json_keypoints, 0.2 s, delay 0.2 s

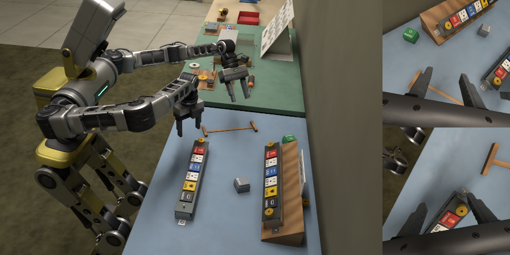R 422 69 914, 2 -1 -100, 62 78 1, 76. L 591 224 997, 42 -48 -77, -75 -66 0, 51. Base. Camera 705 -1039 1747, -19 79 -58, 97 25 1
{"right": {"points": [419.2, 70.2, 1033.5, 391.9, 31.8, 913.2, 451.7, 106.9, 913.9]}, "left": {"points": [540.7, 281.8, 1089.5, 564.0, 200.4, 997.3, 617.8, 247.5, 997.0]}, "base": [0.0, 0.0, 0.000]}

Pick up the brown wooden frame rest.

{"right": {"points": [374.6, 76.3, 1030.5, 407.1, 22.6, 915.3, 411.1, 128.5, 915.8]}, "left": {"points": [541.0, 281.5, 1089.3, 564.2, 200.1, 997.1, 618.0, 247.1, 996.9]}}
